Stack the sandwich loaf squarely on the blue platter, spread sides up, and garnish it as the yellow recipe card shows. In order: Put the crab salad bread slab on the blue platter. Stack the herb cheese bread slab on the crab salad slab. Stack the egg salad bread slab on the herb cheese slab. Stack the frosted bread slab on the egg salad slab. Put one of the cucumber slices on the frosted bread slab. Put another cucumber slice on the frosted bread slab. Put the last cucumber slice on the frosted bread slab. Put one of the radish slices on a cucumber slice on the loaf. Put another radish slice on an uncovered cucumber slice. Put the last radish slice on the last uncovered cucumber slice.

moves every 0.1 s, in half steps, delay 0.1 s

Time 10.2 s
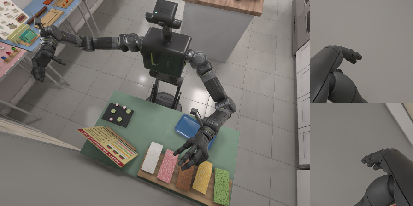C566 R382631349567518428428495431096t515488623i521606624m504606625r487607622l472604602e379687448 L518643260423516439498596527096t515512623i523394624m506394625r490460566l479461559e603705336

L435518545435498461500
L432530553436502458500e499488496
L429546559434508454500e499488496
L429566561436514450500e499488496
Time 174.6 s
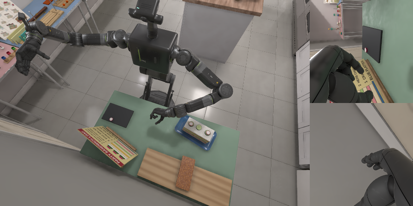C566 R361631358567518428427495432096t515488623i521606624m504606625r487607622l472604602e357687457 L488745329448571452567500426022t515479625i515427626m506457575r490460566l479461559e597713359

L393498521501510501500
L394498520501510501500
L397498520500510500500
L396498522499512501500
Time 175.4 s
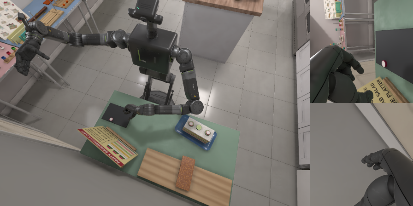C566 R360631358567518428427495432096t515488623i521606624m504606625r487607622l472604602e357687457 L438747338441571462553500416022t515479625i515427626m506457575r490460566l479461559e553725343

L408544521500510503500
L420560516501510501500
L430574515500508500500
L437580514499506501500
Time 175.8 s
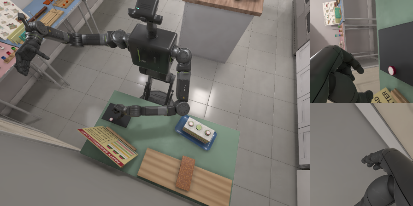C566 R360632358567518428427495431096t515488623i521606624m504606625r487607622l472604602e357687457 L419760342438571467547500412022t515479625i515427626m506457575r490460566l479461559e534730346

L443580514499506501500
L456564510
L471542507500502500500
L489520502
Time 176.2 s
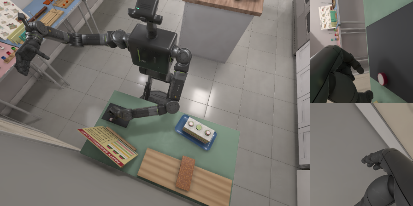C566 R360632358567518428427495431096t515488623i521606624m504606625r487607622l472604602e357687457 L409773344437571468545500410022t515479625i515427626m506457575r490460566l479461559e523734352

hold
hold
L504498502
hold
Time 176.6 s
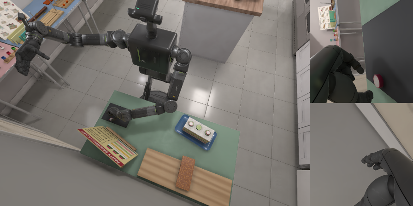C566 R360631358567518428427495431096t515488623i521606624m504606625r487607622l472604602e357687457 L408775344437571469544500410022t515479625i515427626m506457575r490460566l479461559e522734353

hold
hold
L504496502
hold
hold
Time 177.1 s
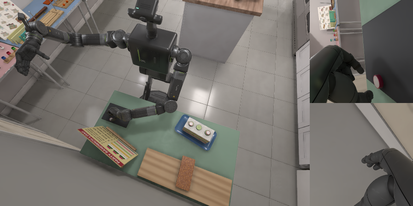C566 R360631358567518428427495431096t515488623i521606624m504606625r487607622l472604602e357687457 L408775344437571469544500410022t515479625i515427626m506457575r490460566l479461559e522734353

hold
L497514497
L492530491
L492534494
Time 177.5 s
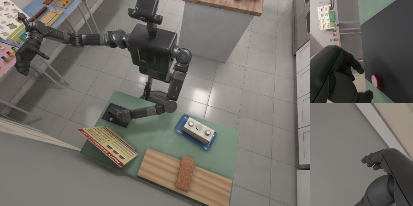C566 R360631358567518428427495431096t515488623i521606624m504606625r487607622l472604602e357687457 L407778343437571469544500410022t515479625i515427626m506457575r490460566l479461559e520735354

L497524500
L503512500
hold
L503500500
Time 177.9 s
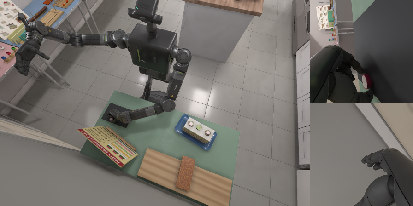C566 R360631358567518428427495431096t515488623i521606624m504606625r487607622l472604602e357687457 L406782343437571469544500410022t515479625i515427626m506457575r490460566l479461559e519736355

Lt500496500i500503500
Lt500494500i500506500
Lt500494500
Lt500499500i501507500
Lt501498500i501505500
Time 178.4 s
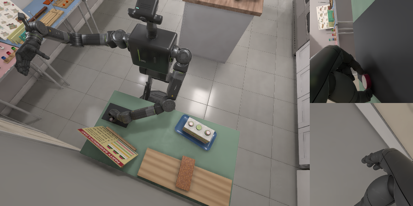C566 R360631358567518428427495431096t515488623i521606624m504606625r487607622l472604602e357687457 L406782343437571469544500410017t514475625i514430626m506457575r490460566l479461559e519736355

Lt501496499i501504499m500500499r500500499l500500499
Lt501495499i501504499m500500498r500500498
Ll500500498
Lm500500498
Lr500499499
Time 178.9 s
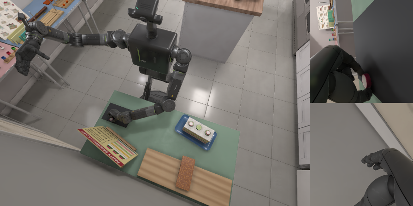C566 R360631358567518428427495431096t515488623i521606624m504606625r487607622l472604602e357687457 L406782343437571469544500410014t515474624i515433625m507457572r490460564l478461558e519736355

hold
hold
L507482499
L516464499
L537450496499496501500
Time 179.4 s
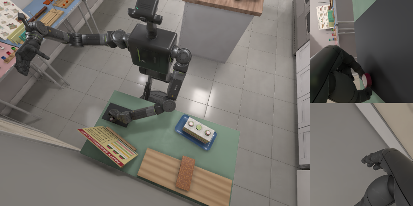C566 R360632358567518428427495431096t515488623i521606624m504606625r487607622l472604602e357687457 L407778343437571469544500410013t515473624i515434625m507457572r490459564l478461557e521735354

L564444493499494501500t500497500
L581438491500492500500
L588436490501490501500
L590436489501490501500
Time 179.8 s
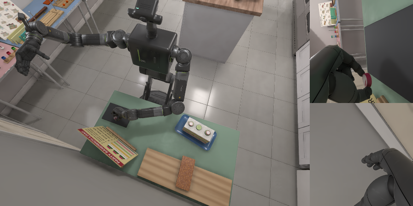C566 R361631358567518428427495431096t515488623i521606624m504606625r487607622l472604602e357687457 L423766341438570464550500413012t515472625i515434625m507457572r490459564l478461557e539732348

L590436489500492500500i500503499
L590438489500492500500
L593444489500490500500
L597454488501488499500i500502500
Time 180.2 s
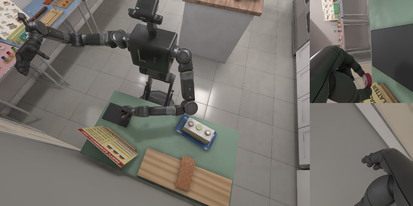C566 R360631358567517428427495431096t515488623i521606624m504606625r487607622l472604602e357687457 L443753338441570460556500417011t515472625i515435625m507457572r490459564l478461557e559727346

L601464487501488499500
L604478487500490500500
L607488487500490500500t500497499
L607494487500488500500
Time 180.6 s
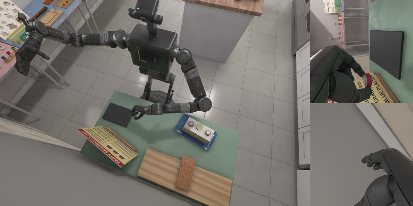C566 R360631358567518428427495431096t515488623i521606624m504606625r487607622l472604602e357687457 L465748335445571456563500422011t515472625i515434625m507457572r490459564l478461557e580722351

L606496486500488500500e597454542
L606498486500488500500
L607500487500488500500
L608500486500490500500
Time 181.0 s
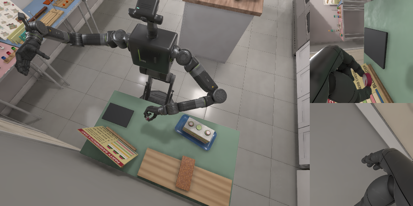C566 R360631358567517428427495431096t515488623i521606624m504606625r487607622l472604602e357687457 L488747332449571451570500428011t515471624i515434625m507457572r490459564l478461557e601711362

L608500486500490500500
L607500484500488500500
L607500484500488500500
L607500484500488500500
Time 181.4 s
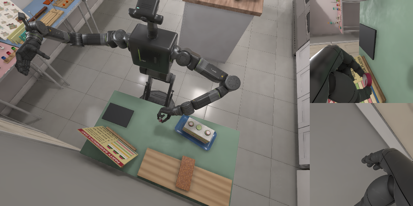C566 R361631358567518428427495431096t515488623i521606624m504606625r487607622l472604602e357687457 L512748329453570446575500434011t515471624i515434625m507457572r490459564l478461557e615693375

L604500487500488500500
L607502484500488500500
L607502484500488500500
L604504484500488500500e508446539
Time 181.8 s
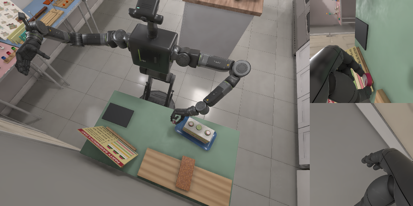C566 R361631358567518428427495431096t515488623i521606624m504606625r487607622l472604602e357687457 L536748326459571442581500442011t515471624i515434625m507457572r490459564l478461557e620672384

L604506484500488500500e508466539
L606508486500490500500
L606508486500490500500
L603510485500488500500
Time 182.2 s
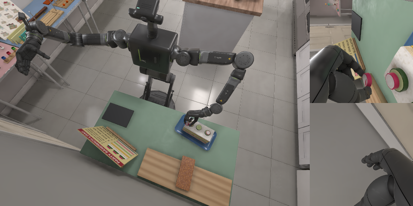C566 R361631358567518428427495431096t515488623i521606624m504606625r487607622l472604602e357687457 L562750323464570439586500450011t515471624i515434625m507457572r490459564l478461557e621666392

L600512485500488500500
L571520490501492499500
L543528494501494499500
L519530497
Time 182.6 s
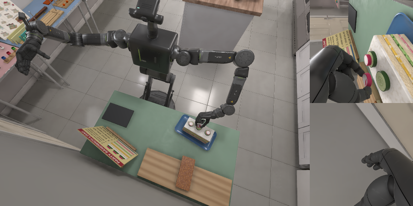C566 R361631358567518428427495431096t515488623i521606624m504606625r487607622l472604602e357687457 L575754321467571437589501454011t515471624i515434625m507457572r490459564l478461557e621666393

L504522496
L499512499
hold
hold
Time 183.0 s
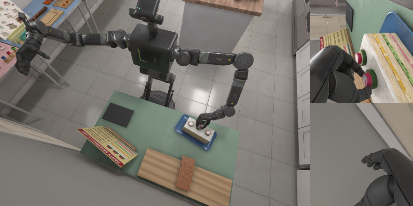C566 R361631358567518428427495431096t515488623i521606624m504606625r487607622l472604602e357687457 L576757321468571437589500455011t515471624i515434625m507457572r490459564l478461557e621668392

hold
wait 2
L499500499
L497500497
hold
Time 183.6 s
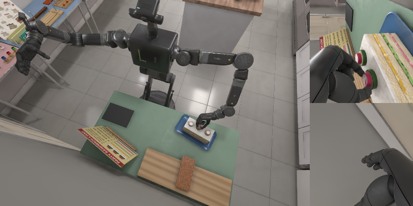C566 R361631358567518428427495431096t515488623i521606624m504606625r487607622l472604602e357687457 L576757321468571437589500455011t515471624i515434625m507457572r490459564l478461557e621668391

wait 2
Lt500499500
Lt500502500i500498500m500500501r500501501l501500501
Lt500506500i500495500m500500502r500500502l501500502
Lt500507500i500494500
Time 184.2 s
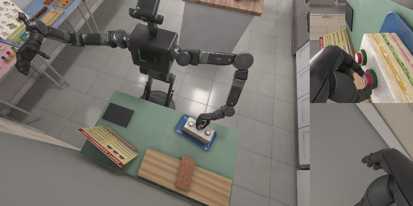C566 R361631358567518428427495431096t515488623i521606624m504606625r487607622l472604602e357687457 L576757321468571437589500455014t515474624i515432625m507457573r491460565l479461558e621668391

Li500495500m500500502r499500502l500500501
hold
hold
hold
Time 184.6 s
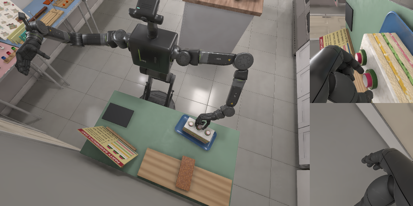C566 R361631358567518428427495431096t515488623i521606624m504606625r487607622l472604602e357687457 L576757321468571437589500455022t515479624i515427625m507457574r490460566l479461559e621668391

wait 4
L500490500
L499472501
L502454509t500505500i500495500
L510440520t500511500i500489500
L524432535t500516500i500485500
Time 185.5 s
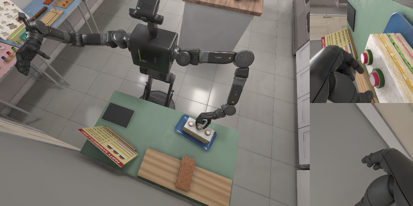C566 R361631358567518428427495431096t515488623i521606624m504606625r487607622l472604602e357687457 L576751322468571437589500455026t515482624i515424626m507457575r490460566l479461559e621662396

L540430550t500517500i500483500
L556438560t500518500i500483500
L569450564t500512500
L576462563
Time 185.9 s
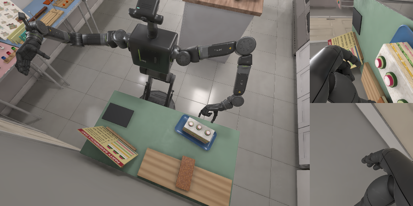C566 R361631358567517428427495431096t515488623i521606624m504606625r487607622l472604602e357687457 L588736335468571437589500455062t515505625i515400626m507457575r490460566l479461559e618649409

L578466562
L567470553
L548478538
L527488521
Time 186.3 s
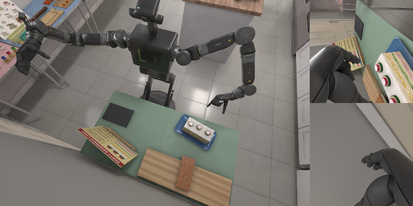C566 R361631358567518428427495431096t515488623i521606624m504606625r487607622l472604602e357687457 L601730347468570437589500455063t515507625i515400625m507457575r490460566l479461559e616644417

L511496506
hold
hold
hold
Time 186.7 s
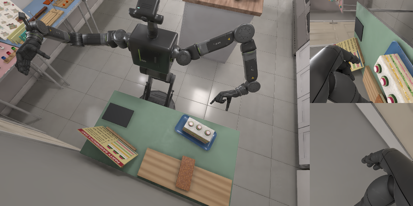C566 R361631358567518428427495431096t515488623i521606624m504606625r487607622l472604602e357687457 L604729348468571437589500455063t515507625i515400625m507457575r490460566l479461559e616644418

L499498499
hold
hold
hold
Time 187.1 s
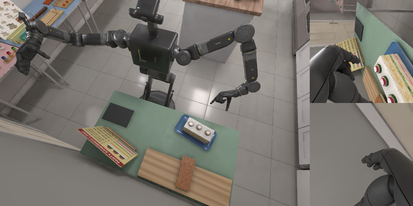C566 R361631358567518428427495431096t515488623i521606624m504606625r487607622l472604602e357687457 L604729349468571437589500455063t515507625i515400625m507457575r490460566l479461559e616644418

hold
hold
hold
hold
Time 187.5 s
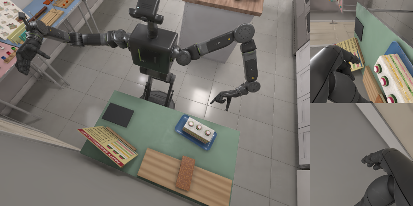C566 R361631358567518428427495431096t515488623i521606624m504606625r487607622l472604602e357687457 L604729348468571437589500455063t515507625i515400625m507457575r490460566l479461559e616644418

done
